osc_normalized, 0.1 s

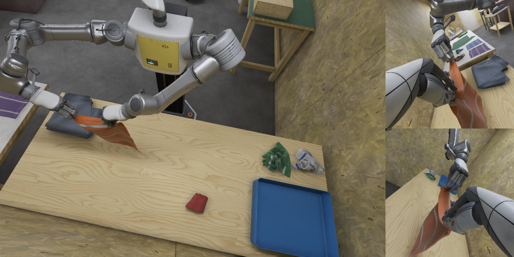R 555 -290 404, 0 26 -97, 20 95 25, 0, tips 19 49 132, 26 55 136, 7 60 135, -12 51 132. L 554 -103 403, 0 -27 -96, -22 94 -26, 0, tips 18 -46 133, 26 -58 135, 5 -57 136, -11 -52 131. Base. Camera 874 257 1150, -43 0 -90, -17 98 8

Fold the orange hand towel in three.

[0.002, -0.003, -0.002, 0.000, 0.000, 0.000, 1.00, 0.000, 0.000, 0.000, 0.000, 0.000, 0.000, 0.000, 0.000, 0.000, 0.000, 0.000, 0.000, 0.002, -0.003, -0.001, 0.000, 0.000, 0.000, 1.00, 0.000, 0.000, 0.000, 0.000, 0.000, 0.000, 0.000, 0.000, 0.000, 0.000, 0.000, 0.000, 0.000, 0.000, 0.000]
